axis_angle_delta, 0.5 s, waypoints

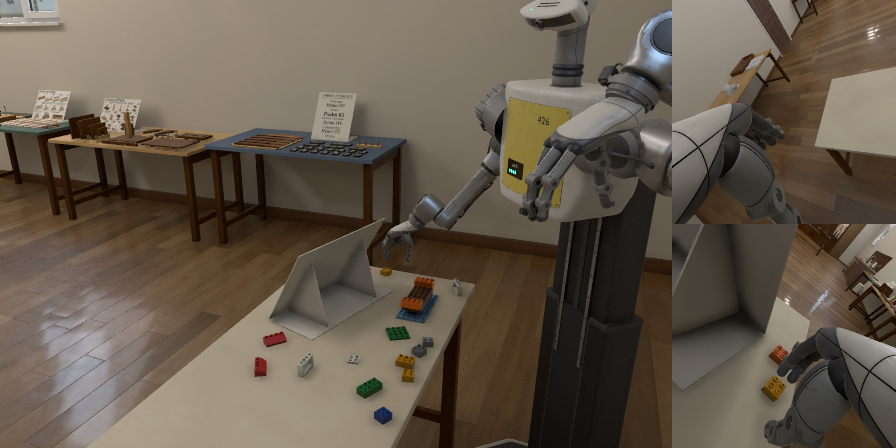R 137 -678 85, 1 1 -100, 70 -71 0, 56, tips 13 15 134, 25 86 136, 7 87 135, -11 44 71. L 401 450 667, 0 0 -100, -100 0 0, 104, tips 9 10 133, 25 -112 135, 6 -113 135, -11 -113 131. Base. Camera 940 1059 917, -29 -89 -34, -95 32 -2

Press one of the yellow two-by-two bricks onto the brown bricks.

right position: 2.4 -4.6 -3.5; rotation: -0.03 0.03 -1.00 13.2; gripper: 5.5; thumb: 0.0 0.0 0.0; index: 0.0 0.0 0.0; middle: 0.0 0.0 0.0; ring: 0.0 0.0 0.0
left position: 0.1 -0.1 0.0; rotation: 0.37 0.93 0.05 0.1
base: 0.0 0.0 0.0
